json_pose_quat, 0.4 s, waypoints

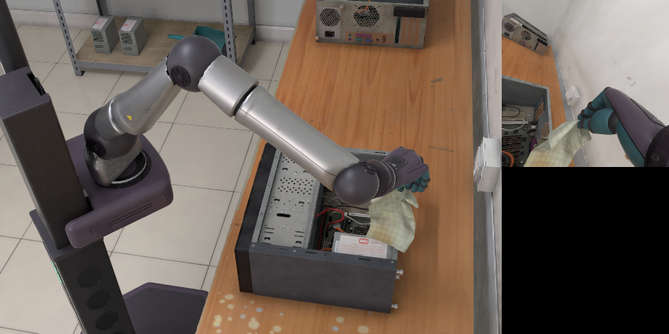R 496 -448 300, 37 9 -93, 90 22 38, 0, tips 14 39 126, 21 51 126, 3 49 126, -13 47 122, -28 49 109. Camera -205 -1105 1252, 35 63 -69, 84 -53 -7
{"arm": {"position": [0.496, -0.448, 0.300], "rotation": [0.118, 0.605, 0.773, 0.151], "gripper": 0.000, "thumb": [0.014, 0.039, 0.126], "index": [0.021, 0.051, 0.126], "middle": [0.003, 0.049, 0.126], "ring": [-0.013, 0.047, 0.122], "little": [-0.028, 0.049, 0.109]}}

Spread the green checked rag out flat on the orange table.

{"arm": {"position": [0.532, -0.403, 0.351], "rotation": [0.120, 0.613, 0.766, 0.152], "thumb": [0.016, 0.055, 0.122], "index": [0.020, 0.042, 0.123], "middle": [0.004, 0.045, 0.124], "ring": [-0.013, 0.048, 0.121]}}
